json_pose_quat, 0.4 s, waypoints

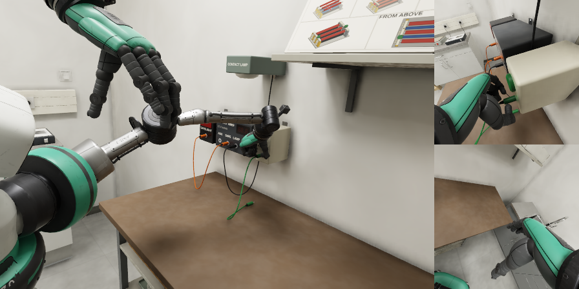R 362 50 463, 0 0 -100, 100 0 0, 96, tips 15 -12 123, 21 106 124, 4 106 125, -13 107 122, -28 104 102. L 508 692 217, 24 36 -90, 82 -57 -1, 14, tips 17 -26 106, 17 -67 108, 6 -43 73, -10 -40 65, -22 -40 58. Base. Camera 554 -296 531, -19 94 -27, 98 21 5
{"right": {"position": [0.362, 0.050, 0.463], "rotation": [0.001, -0.707, -0.707, 0.001], "gripper": 0.096, "thumb": [0.015, -0.012, 0.123], "index": [0.021, 0.106, 0.124], "middle": [0.004, 0.106, 0.125], "ring": [-0.013, 0.107, 0.122], "little": [-0.028, 0.104, 0.102]}, "left": {"position": [0.508, 0.692, 0.217], "rotation": [0.105, -0.864, -0.454, -0.192], "gripper": 0.014, "thumb": [0.017, -0.026, 0.106], "index": [0.017, -0.067, 0.108], "middle": [0.006, -0.043, 0.073], "ring": [-0.010, -0.040, 0.065], "little": [-0.022, -0.040, 0.058]}, "base": [0.000, 0.000, 0.000]}

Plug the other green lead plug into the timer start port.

{"right": {"position": [0.361, 0.050, 0.463], "rotation": [0.001, -0.707, -0.707, 0.000]}, "left": {"position": [0.444, 0.656, 0.228], "rotation": [0.103, -0.864, -0.451, -0.198], "thumb": [0.017, -0.027, 0.106], "index": [0.017, -0.068, 0.107], "ring": [-0.010, -0.040, 0.066], "little": [-0.021, -0.039, 0.058]}}
